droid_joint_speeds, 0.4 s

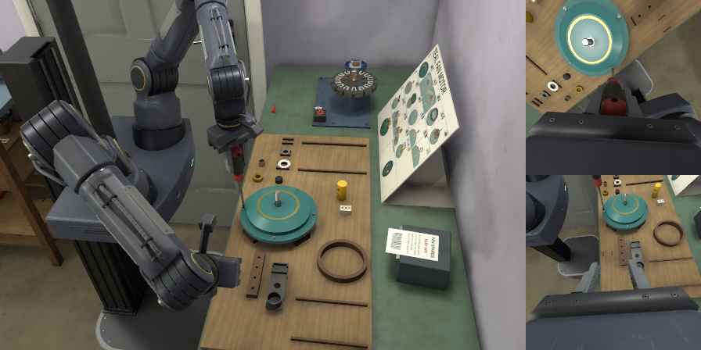R joints 50 26 9 78 15 93 -132, 389 -419 212, 1 71 -71, 100 -2 0, 50. L joints -31 44 26 91 -32 70 27, 358 -105 200, 0 0 -100, -69 -72 0, 31. Torso joints 530. Base. Camera 605 -986 958, -15 74 -66, 99 15 -6

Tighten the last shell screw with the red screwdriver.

[0.00, 0.00, 0.00, 0.00, 0.00, 0.00, 0.00, 0.54, 0.30, 0.14, 0.46, -0.01, -0.31, 0.17, -1.98, 1.00, -0.001, 0.000, 0.000, 0.000]
